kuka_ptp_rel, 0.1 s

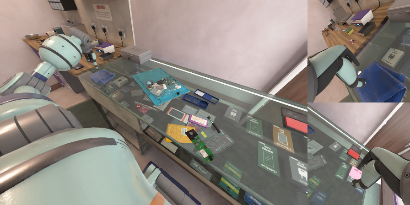R joints 106 81 -74 130 84 -88 49, 429 -330 213, -2 0 -100, 100 0 -2, 21, tips 15 21 125, 15 72 126, 6 43 74, -10 41 66. L joints -10 77 32 82 44 -84 50, 404 772 85, 0 2 -100, -36 -93 -1, 27, tips 15 -17 124, 15 -76 125, 7 -43 74, -10 -40 66. Torso joints 317. Camera 111 49 413, 55 42 -72, 60 -80 -1

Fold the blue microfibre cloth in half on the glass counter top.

R: PTP_REL {A1 0.00, A2 -0.07, A3 -0.01, A4 -0.02, A5 -0.02, A6 -0.03, A7 0.04}
R: GRIP(21.5)
L: PTP_REL {A1 -1.43, A2 -2.57, A3 3.05, A4 2.95, A5 -1.87, A6 1.06, A7 -3.00}
L: GRIP(27.4)
